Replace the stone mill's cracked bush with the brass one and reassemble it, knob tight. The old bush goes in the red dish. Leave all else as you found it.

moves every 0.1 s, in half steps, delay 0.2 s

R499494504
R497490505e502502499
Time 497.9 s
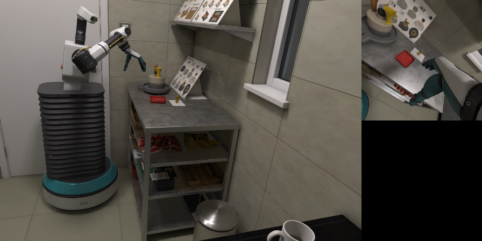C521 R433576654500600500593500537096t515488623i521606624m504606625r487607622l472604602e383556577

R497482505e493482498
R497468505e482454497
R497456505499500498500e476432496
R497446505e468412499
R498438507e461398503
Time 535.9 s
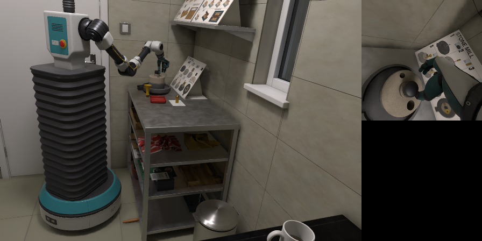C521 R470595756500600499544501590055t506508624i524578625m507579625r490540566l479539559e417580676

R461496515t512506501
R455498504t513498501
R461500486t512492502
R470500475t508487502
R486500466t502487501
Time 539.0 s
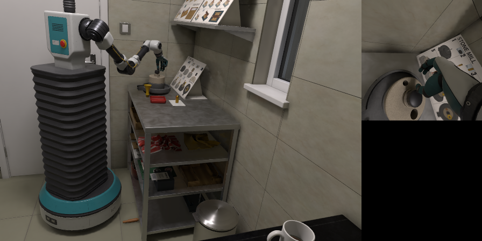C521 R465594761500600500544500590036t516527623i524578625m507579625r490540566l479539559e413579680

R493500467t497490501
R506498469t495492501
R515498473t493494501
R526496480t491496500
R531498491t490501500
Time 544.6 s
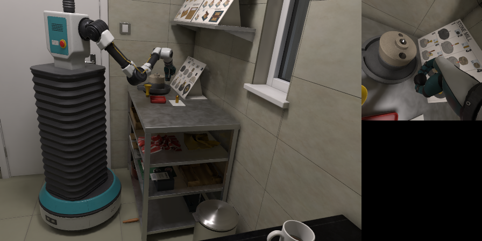C521 R485604723499600500527500596030t515525624i523569625m506570625r490543556l478542551e439583638

R521590488501522498500
R509580493501518498500
R499560498499512498500
R498542501
R498520501
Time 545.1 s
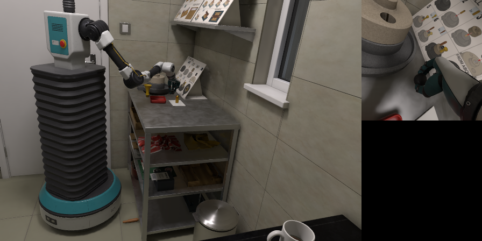C521 R494627719499600500546500589030t515525624i523568625m506570625r490543556l478542551e434588635

hold
hold
R496504499500500500500t501517496i499492498m500492498
R496502499t500506499i500497499m500497499
Rt500499500i500501500m500501500
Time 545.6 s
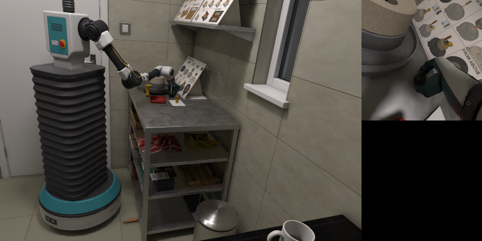C521 R494632719500600500548500588030t515524624i523568625m506570625r490543556l478542551e432589636

R496496499t500497500i500503500m500503500
R495478497t500495500i500505500m500504500
R496454499t500483500i500516500m500516500r500500503l500498504
R493422504500506500500t500486500i500514500m500513500r500499504l500499503
R486400510500514500500t500491500i500508500m500507500r500498507l501498505
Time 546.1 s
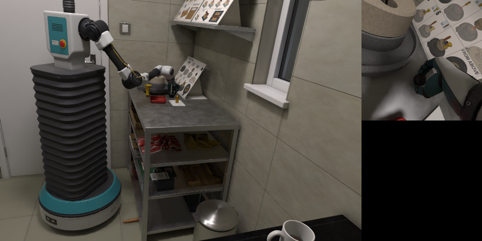C521 R494630719500600500548500588040t515520624i524574625m506575625r490543556l478542551e432589636

R472390525500520500500l500500503
R458394541500522500500r499500503l500500503
R446404557500522500500t501501500r500500502l500500502
R440414567498522501500r500500502
R434426575498522501500l501500501
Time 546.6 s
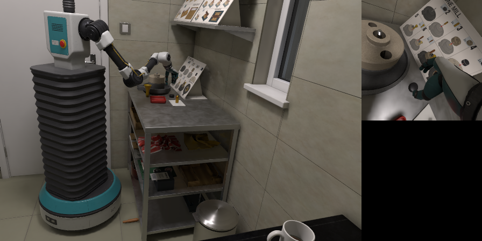C521 R488606725500600501560499580063t515508624i524585626m506585625r490541564l478540557e433587641

R431438578498522501500r500500501l501500501
R422460576500522500500
R417482567499520498500l500499501
R428504552499516498500
R447512534499512498500
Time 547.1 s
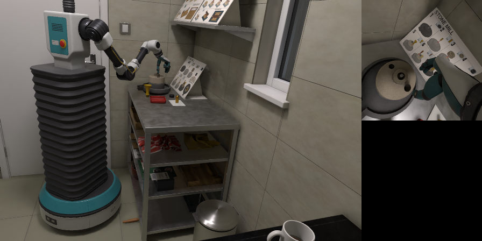C521 R470592743499600501574500567062t515508624i524585626m506585625r490541566l479540559e416586669

R473512516500508500500
hold
hold
hold
hold
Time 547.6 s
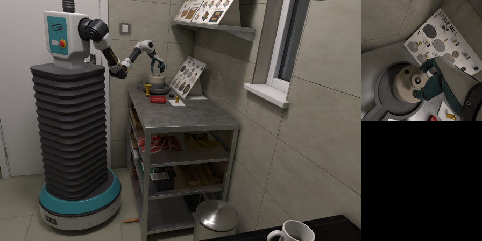C521 R461595749500600500579500561062t515508624i524585626m506585625r490541566l479539560e403585677

R498510499t500505500i500495500m500495500
R498522499
R497528497t500505500i500495500m500495500
R498524499t500504500i500495500m500495500
R498514499t500504500i500495500m500495500
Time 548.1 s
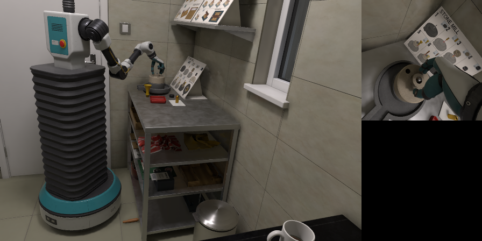C521 R461598749500600500579500561053t515512624i524581626m506581625r490541566l479539560e402586676

Rt500504500i500495500m500495500
Ri500495500m500495500
Rt499504500i500494500m500495500
Rt500505500i500494500m500495500
Rt500505500i500499500m500500499
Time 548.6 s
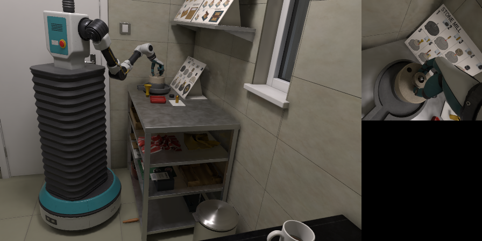C521 R461600749500600501579500561043t515516624i524574626m506574625r490541566l479539560e402587675

Rt500505500m500501500
Rt500508499i499494499m500495499
Rt502525494i498484496m499486496r500500498l500501498
Rt504540485i497476492m499479492r500500497l501500497
Rt505544482i497474492m499478491r500500497l501501497
Rt505545481i497474491m499477491r500500497l501501498
Rr500500497l500500498
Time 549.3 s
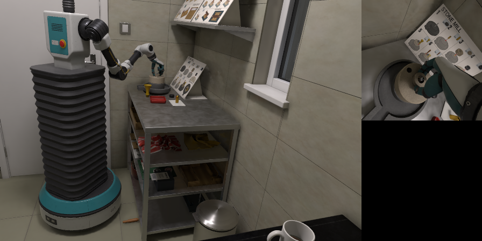C521 R462600749500600500579500561035t515521624i524570625m506571625r490541563l479539557e402587675

Rr500500497l500500498
Rt504544481r500500497l500500498
hold
Rr500501497l500501498
hold
hold
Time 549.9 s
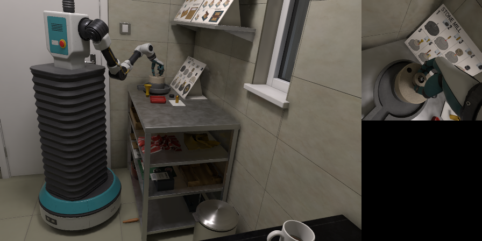C521 R461600749500600501579500561034t516521624i525570625m505570625r490540559l479540554e402587675

R497492497r499501499l500501499
R497482497
R498466499
R498446499
R498420499
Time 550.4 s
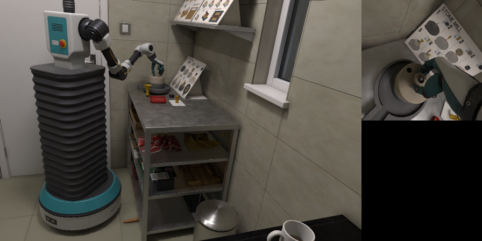C521 R461600749499600500579501561034t516521624i525570625m505571625r490542556l478542551e402587675

R498396499
R496394499
R499406498
R505430490
R517442479
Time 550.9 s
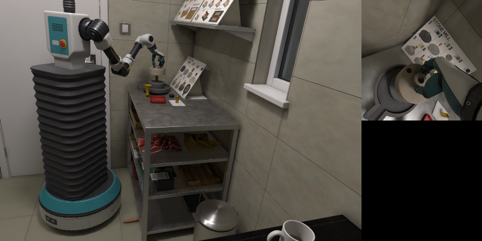C521 R462582749500600500579500561034t515521624i525570625m505570626r490542556l478542551e404581681

R534458459
R549470444
R560484433
R564492427
R568498424m501477489r500501499
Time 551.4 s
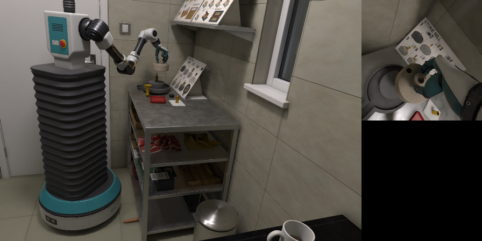C521 R470573741500600500579500561034t515521624i525570625m505571626r490542556l478542551e414578680

R566502425
R564504427
R564506427
R566508427
R564510427
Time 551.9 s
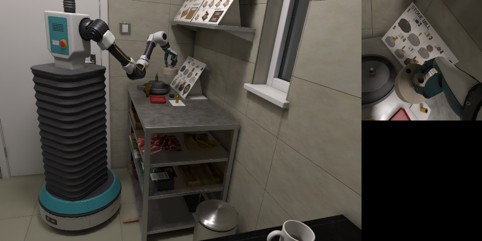C521 R488577723500600500579500561034t514521624i526569625m508571626r490543556l478542551e434580659

R564512427
R565514429
R566516431
R566520433t507544481
R567524437
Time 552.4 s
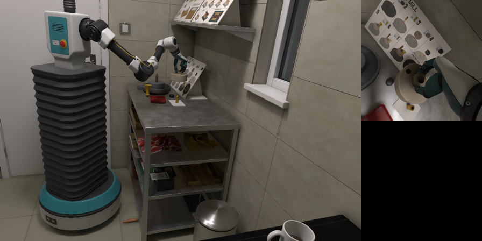C521 R506584705500600500579500561034t514521624i526569625m508571626r490543556l478542551e450572630

R568530441
R566538448
R565548457
R565556471t508545480
R563556486
